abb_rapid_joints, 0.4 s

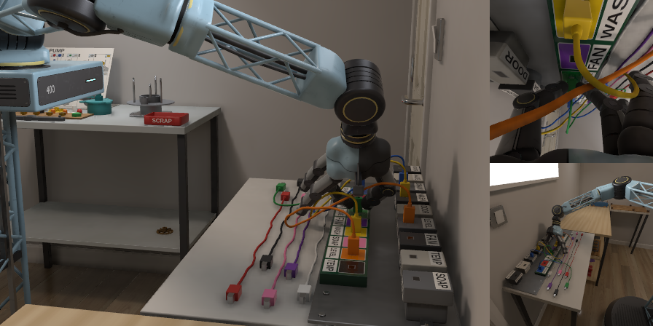R joints 53 83 66 80 140 -57 7, 811 -84 53, 3 58 -82, -100 4 -1, 10, tips 0 -17 175, 30 106 170, 0 17 177, -30 106 171. Torso joints 597. Base. Camera 799 -1276 394, -17 96 -22, 98 17 0
MoveAbsJ [53.2,83.1,66.5,80.1,139.5,-57.3,7.3], vmax, fine, tool0;
g_MoveTo 10.4;
Set_thumb [0.0,-17.1,174.6];
Set_index [30.3,106.2,170.2];
Set_middle [0.0,16.6,177.5];
Set_ring [-30.3,105.6,170.6];
Set_torso [597.0];
Set_base [0.0,0.0,0.0];

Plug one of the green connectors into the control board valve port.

MoveAbsJ [52.7,84.0,65.9,79.7,139.0,-56.7,7.3], vmax, fine, tool0;
g_MoveTo 0.0;
Set_thumb [0.0,13.5,158.0];
Set_index [30.3,95.9,175.7];
Set_middle [0.0,-29.4,148.5];
Set_ring [-30.3,95.1,176.2];
Set_torso [596.0];
